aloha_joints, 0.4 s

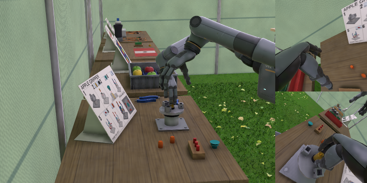R joints 109 106 -116 113 140 -56 -66, 473 -333 982, 0 3 -100, 29 96 3, 29, tips 17 24 124, 26 69 125, 6 70 125, -13 40 66. L joints 101 37 -64 74 -110 87 -123, 608 -54 1157, 0 0 -100, -100 0 0, 96, tips 17 13 122, 29 -106 123, 6 -107 125, -18 -107 121. Torso joints 625. Base. Camera 1218 1041 1510, -36 -88 -29, -92 39 -2
[1.767, 0.651, -1.116, 1.293, -1.913, 1.522, -2.144, 1.00, 0.017, 0.013, 0.122, 0.029, -0.106, 0.123, 0.006, -0.107, 0.125, -0.018, -0.107, 0.121, 1.902, 1.842, -2.018, 1.971, 2.440, -0.982, -1.150, 0.30, 0.017, 0.024, 0.124, 0.026, 0.069, 0.125, 0.006, 0.070, 0.125, -0.013, 0.040, 0.066, 0.625, 0.000, 0.000, 0.000]

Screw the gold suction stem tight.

[1.769, 0.650, -1.115, 1.291, -1.911, 1.524, -2.145, 1.00, 0.017, 0.013, 0.122, 0.029, -0.106, 0.123, 0.006, -0.107, 0.125, -0.018, -0.107, 0.121, 1.833, 1.491, -1.962, 1.643, 2.587, -1.497, -1.902, 0.31, 0.017, 0.024, 0.124, 0.025, 0.068, 0.125, 0.006, 0.070, 0.125, -0.013, 0.041, 0.066, 0.624, 0.000, 0.000, 0.000]
